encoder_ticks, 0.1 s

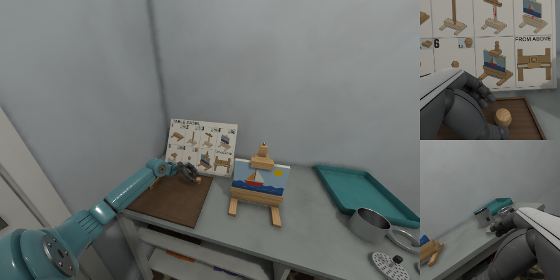R joints -18 20 29 120 100 -49 6, 412 -289 84, 34 90 -27, 94 -32 9, 96, tips 15 -12 123, 21 106 124, 4 106 125. L joints 18 48 8 91 55 -49 44, 585 466 46, 39 -51 -77, -79 -61 0, 42, tips 15 -18 125, 21 -75 125, 4 -75 125. Torso joints 202. Base. Head 38 26. Camera 187 56 536, 71 55 -44, 61 -79 0
1847,2277,2382,3416,3190,1496,2120,96,15,-12,123,21,106,124,4,106,125,2248,2595,2135,3081,2677,1490,2554,42,15,-18,125,21,-75,125,4,-75,125,202,0,0,2048,2480,2345

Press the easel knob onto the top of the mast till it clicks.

1847,2277,2382,3416,3190,1496,2120,96,15,-12,123,21,106,124,4,106,125,2268,2574,2111,3070,2651,1499,2561,38,15,-22,125,21,-72,125,4,-73,126,202,0,0,2048,2478,2346
